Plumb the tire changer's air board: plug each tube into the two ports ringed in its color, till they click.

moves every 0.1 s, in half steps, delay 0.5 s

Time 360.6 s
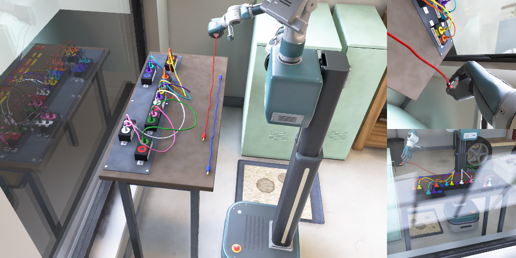C544 R526739675516582555401510514001t514536624i516560625m507545563r490543556l478542551e615666621

R423498391461488492500
R423498393461488494500
R425500393461488494500
R425500393461488496500
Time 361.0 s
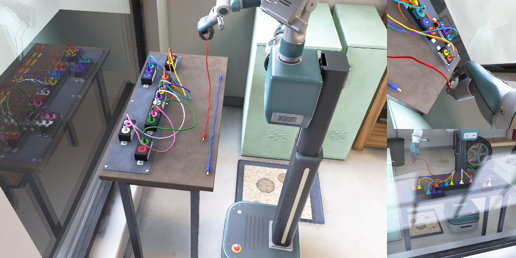C544 R513734656520592534402519505001t513536624i516559625m507545563r490543556l478542551e608668624

R425498393462488498500e416548502
R425498393462488500500e415544494
R427498393462490502500
R429504390460490502500
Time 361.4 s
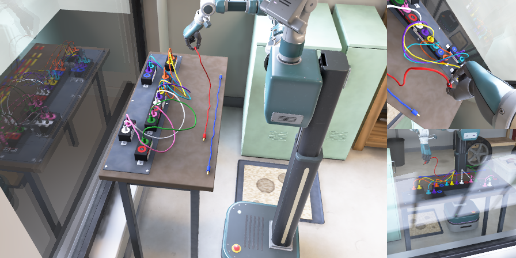C544 R497734634524597510403524492001t513536624i516560625m507545563r490543556l478542551e593680629

R427500393462492504500t502513496i502487496
R425500393464494503500t502512496i502488496
R425500393464496503500e425538471
R427504393464498505500
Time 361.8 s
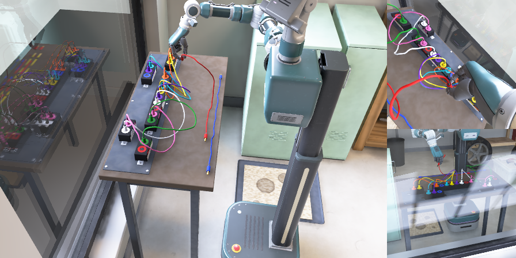C544 R482734611526596486405522477001t513536624i516560625m507545563r490543556l478542551e575691630

R432514398466498505500t502513496i502487495
R448550421470500505500t502511497i502488496
R467582449474500505500t503514495i502486495
R488598477484502502500t503513496i502488496
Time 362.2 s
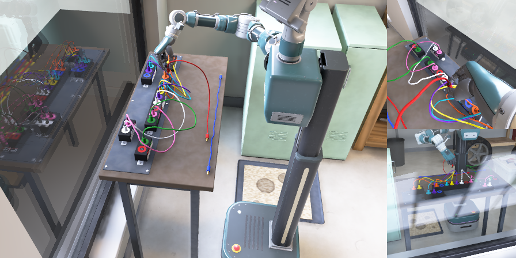C544 R467734589526589462407513467001t513536624i516560625m507545563r490543556l478542551e559701625

R497588492492502501500t503516495i502485495
R502568498t503518493i502483493
R504550498t504521492i503480491
R502532498t503513496i502488496
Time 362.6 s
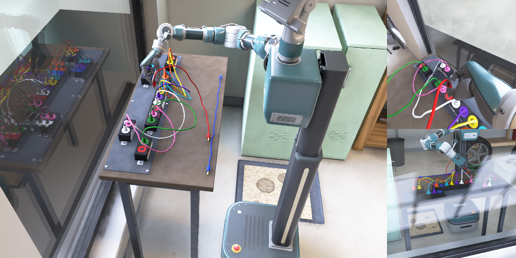C544 R454740570524579443407503464001t513536624i516559625m507545563r490543556l478542551e545710618

R502518498502500502500t504512496i502490496
R502508498
R502504498
R502502498
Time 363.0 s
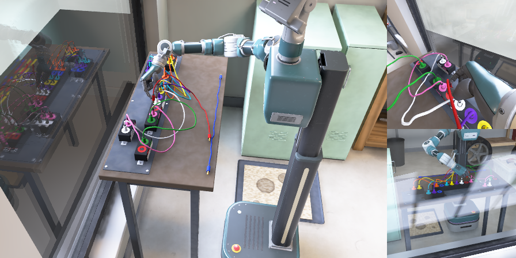C544 R452756568523575438407500464001t513536624i516559625m507545563r490543556l478542551e545719614

R502502498
hold
hold
hold
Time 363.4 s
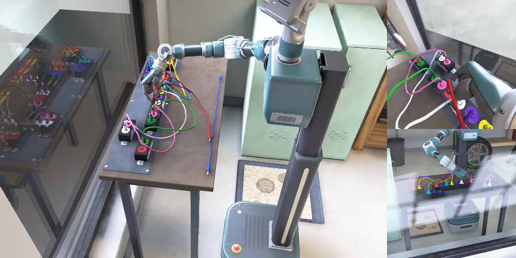C544 R453760568523576439407500465001t514536624i516560625m507545563r490543556l478542551e545721613

R506504497506500497500
R510510497512500495500
R508508497510500495500
hold
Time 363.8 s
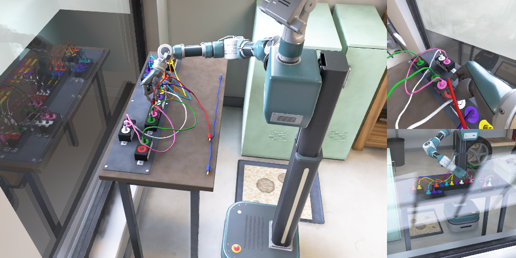C544 R453761568523576439407500465001t514536624i516560625m507545563r490543556l478542551e545721613

hold
hold
hold
hold
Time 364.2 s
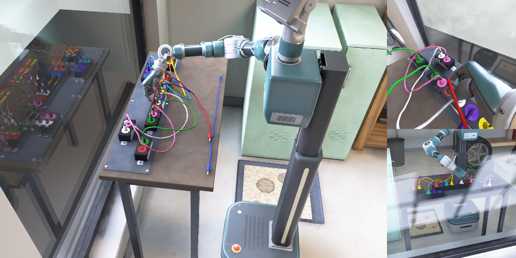C544 R454762568525578443407504465001t514536624i516560625m507545563r490543556l478542551e545720613

R502500498498500498500
R502504496493500493500
R502506496493500493500
R500506496495500494500
hold
R502504498t502514496i501487496
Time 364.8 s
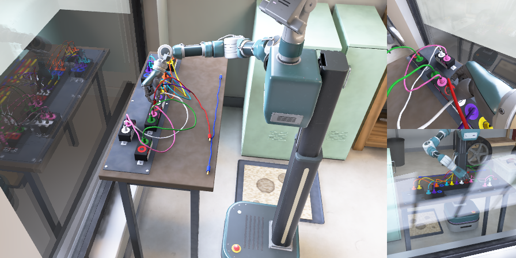C544 R454762568525578443407504465001t514536624i516560625m507545563r490543556l478542551e545720613

R502504498t502516495i502485495
R502506496t503519493i503482494
Rt503521492i504480492
R502506498t503523491i503478491
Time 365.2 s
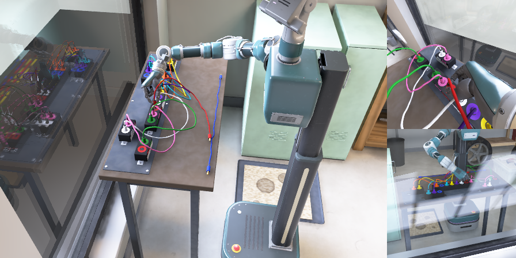C544 R454763568529575440407507464001t514536624i516560625m507545563r490543556l478542551e543721612

R502506498t503526489i502476489
R502506498
R504508496
R504512496
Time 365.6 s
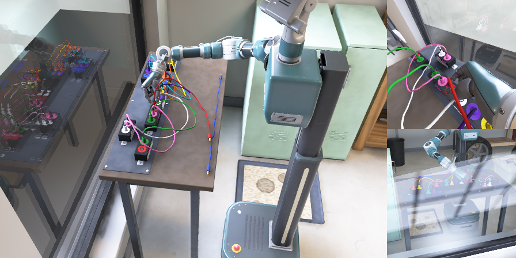C544 R453764568529575440407507464001t515536624i517559625m507545563r490543556l478542551e543721612

R502500498500500500500
hold
hold
hold
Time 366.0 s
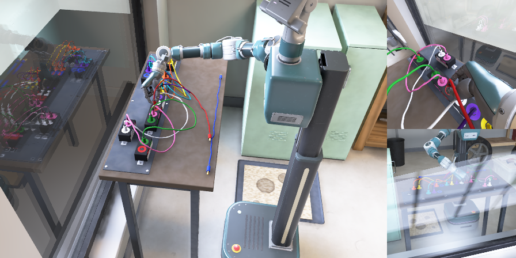C544 R453764568528575440407507465000t514536624i516559625m507545563r490543556l478542551e543721611

hold
hold
R504496496
R506492495504500502500
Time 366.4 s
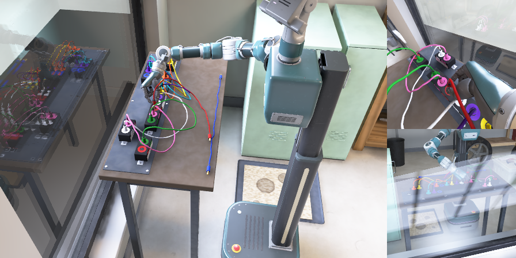C544 R453764568528575440407507465000t514536624i516559625m507545563r490543556l478542551e543721611

R506490495513500509500t504523491i504479491
R505488493521500514500t503515495i502486495
R505490493519500510500t503512496i501489496
R504494496
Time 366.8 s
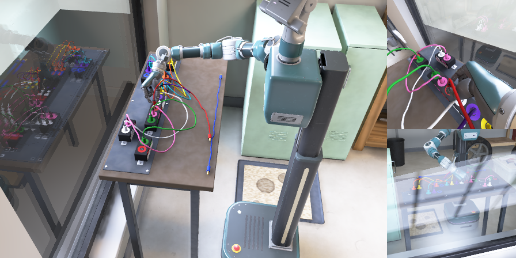C544 R453764568528575440407507465000t514536624i516559625m507545563r490543556l478542551e543721611

hold
hold
hold
hold
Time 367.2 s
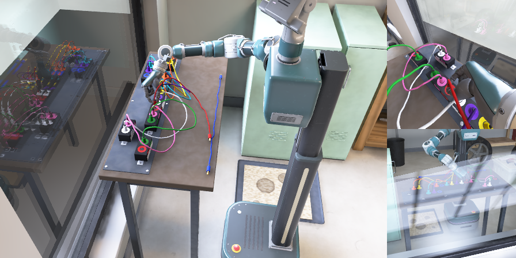C544 R454763567524582448406505465001t513536624i516559625m507545563r490543556l478542551e545720613

hold
R502500500491500493500
R500500500485500487500
R500500500487500489500
hold
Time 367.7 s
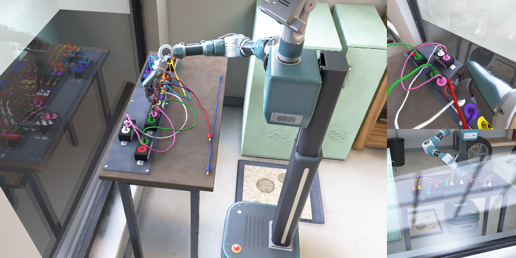C544 R454762568523583449406505465001t513536624i516559625m507545563r490543556l478542551e546719614

R502498498
hold
hold
hold
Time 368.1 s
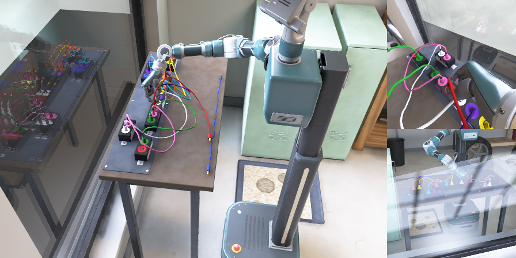C544 R454762568528578444407508465001t513536624i516559625m507545563r490543556l478542551e544720613

R502500498500500502500
R502502498503500506500
R502504498505500506500
R500504498
R500504496
R500504496
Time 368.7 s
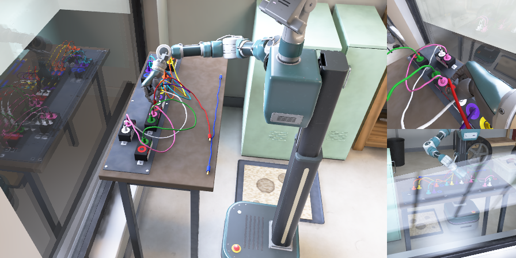C544 R454762568528577443407508465001t513536624i516559625m507545563r490543556l478542551e544720612

hold
R502502498
R502504498
hold
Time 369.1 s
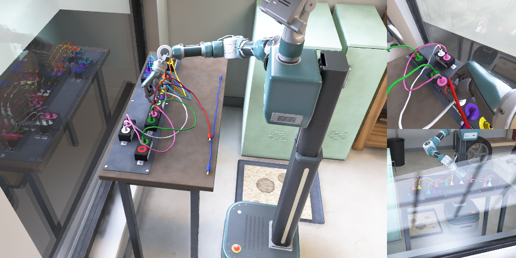C544 R453763568526579445407506465001t513536624i516559625m507545563r490543556l478542551e544720613

R502504498
R502504498t503514496i502487496
R502506498t503517495i503485495
R504506498t503519493i503482493
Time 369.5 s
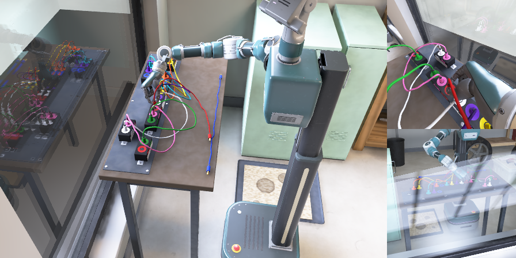C544 R453764568526579445407507465001t513536624i516559625m507545563r490543556l478542551e544721612

R504508498t503522492i503480492
R504508498t503524490i504477490
R502512498t504526489i505475489
R502516498
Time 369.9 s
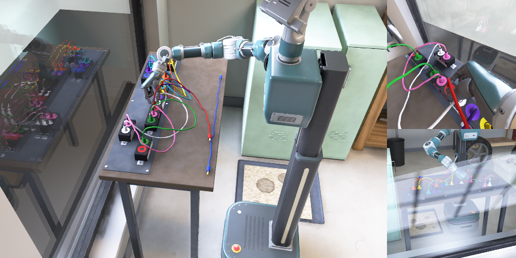C544 R453765568526579445407506465001t514536624i516559625m507545563r490543556l478542551e544721612

R504516498
hold
R502498498
R502498498
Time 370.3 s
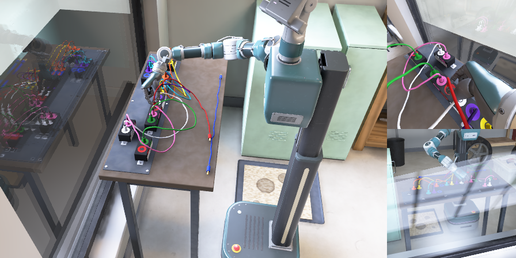C544 R453765568526579444407506465000t515537624i516559625m507545563r490543556l478542551e544721612

hold
hold
hold
hold
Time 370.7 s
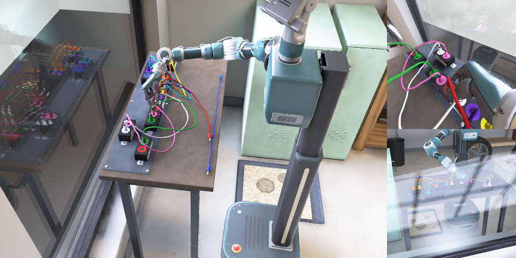C544 R453766568526579445406506465000t515537624i516559625m507545563r490543556l478542551e544722612

R504504498t505536481i507466481
R506508497t506539478i508463478
R506512497t506540478
R504516498i508462478
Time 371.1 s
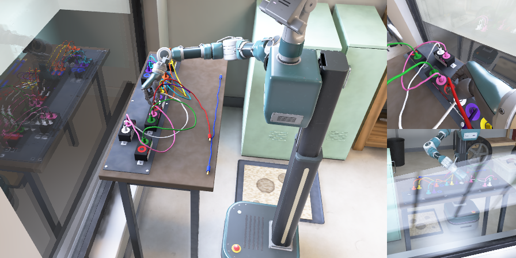C544 R453766568526579445407507465000t515537624i516559625m507545563r490543556l478542551e544722612

R504522498t506539478
R506528497i508462477
R506534497
R506538497
R506534497
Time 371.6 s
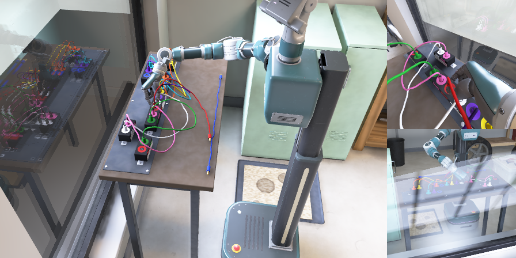C544 R453766568526579445406506465000t514538624i516559625m507545563r490543556l478542551e544722612

hold
hold
hold
R506516495t504536481i506465481m500500501r500500501l500500501
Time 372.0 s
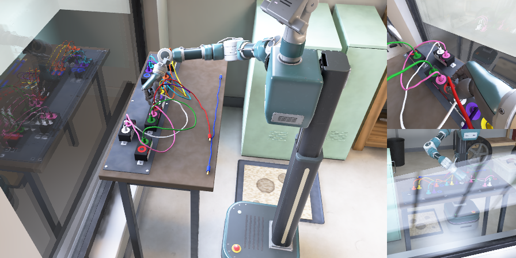C544 R453768568525579444406505465000t515538624i516559625m507545563r490543556l478542551e544723611

R504502496t502520491i503479491m500499505r500499502l501498503
R504500496t500500499i500497499m499499510r500498505l501498506
R504500498t500494500i499504500m499500506r500498508l501498507
R506498497t500494500i499505500m500500503
R506496497t500495500i499505500m500500502r500499505
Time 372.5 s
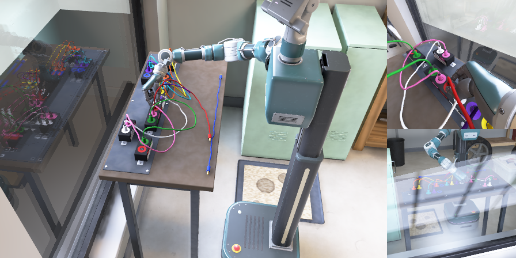C544 R453768568525579444406505466000t516537624i516559625m507545563r490543556l478542551e544723611

R502488500t500496500i500502500m500500503r500500502l500500501
R498476504r500500501
R495460515t499498500i500499500
R492448519m500500501
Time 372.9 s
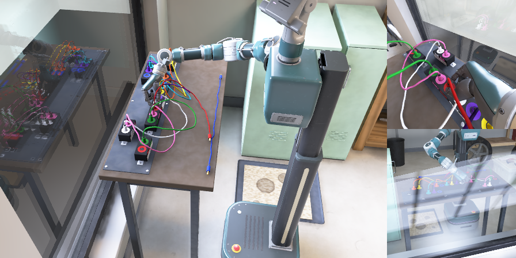C544 R453768568526579445406506465003t515534624i516560625m506544571r490541561l479540557e544723611

R493438515t500501500
R498432502t500502500
R504424496
R505426491e497470512
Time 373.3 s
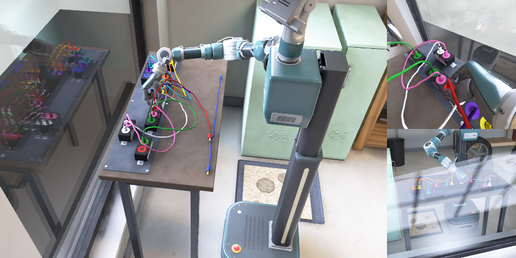C544 R453766568526579445407507465010t516529624i515564625m506544573r490540566l478539559e544722612

R510452483e501478510
R512484475
R510502479
hold
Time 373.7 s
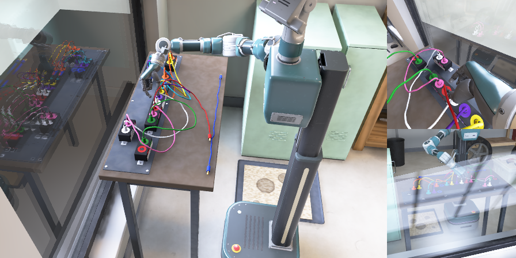C544 R452754572526579445407507465010t515529624i515563625m506544574r490540566l478539559e543717614

hold
hold
hold
hold
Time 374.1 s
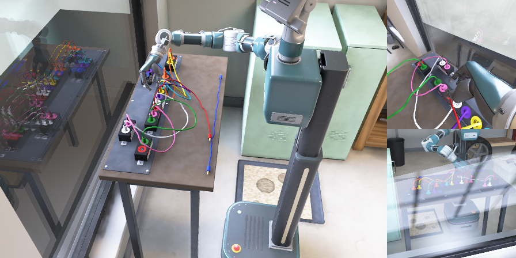C544 R453744569526579445407506465009t515530624i515563625m506544574r490540566l478539559e544713616

hold
R502508498e498510500
R502524498e498526500
R502540498e498542498
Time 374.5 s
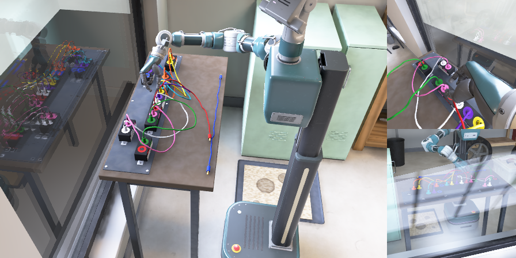C544 R454745568526579445407507465009t515530624i515563625m506544574r490540566l478539559e544713616

R502546498e500546498
R502544496e500544498
R502530498e498536500
R502512498
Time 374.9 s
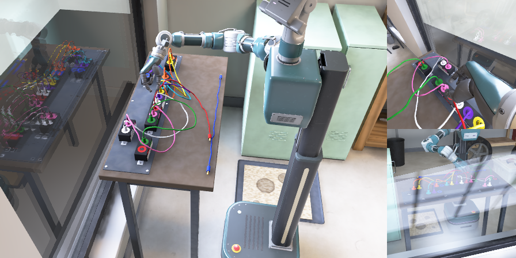C544 R454746568526579445407507465009t515530624i515563625m506544574r490540566l478539559e544714616

hold
hold
hold
hold
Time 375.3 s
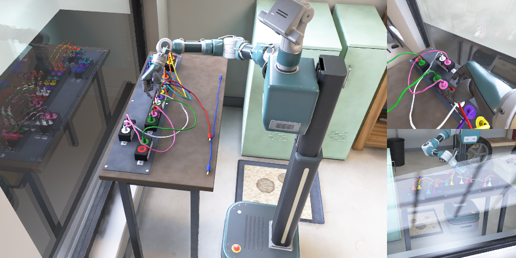C544 R454755568526579445407507465009t515530624i515563625m506544574r490540566l478539559e544722616

hold
R502470496502496502500
R503438494506488503500
R507410489515466511500
R514408483526446516500
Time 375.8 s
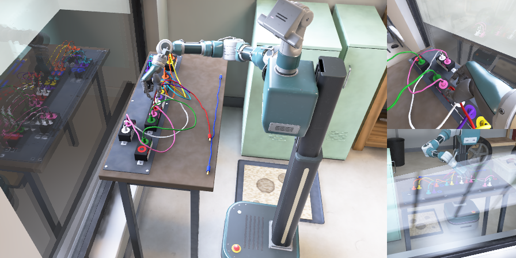C544 R454756568526579445407507465009t515530624i515563625m506544574r490540566l478539559e544725616

R533424469528436521500
R556450456526434524500
R570476453523434526500
R572490453521434530500e509494507
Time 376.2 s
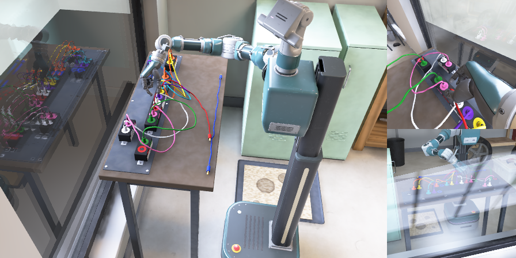C544 R454748568528581448409506460009t515530624i515563625m506544574r490540566l478539559e543723616

R570498453517434532500e513498509
R570500455513434533500
R570498457507434533500
R568498459503434534500
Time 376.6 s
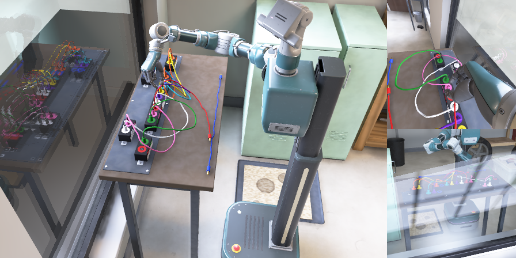C544 R462735563531593478434504425009t515530624i515563625m506544574r490540566l478539559e535716614

R569500461499434534500
R567500463495434535500
R567502463491432533500
R567502463487432531500
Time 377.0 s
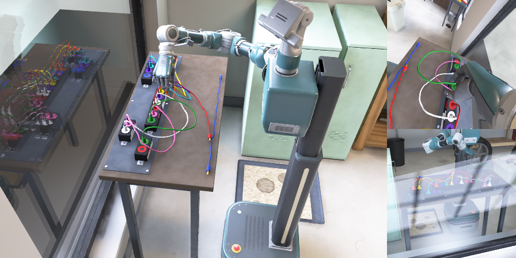C544 R475735555513599500474503404009t515530624i515563625m506544574r490540566l478539559e538715616

R567502465483432530500
R565502468481434530500e531514509
R565502468476434526500e529514507
R565504466474432525500
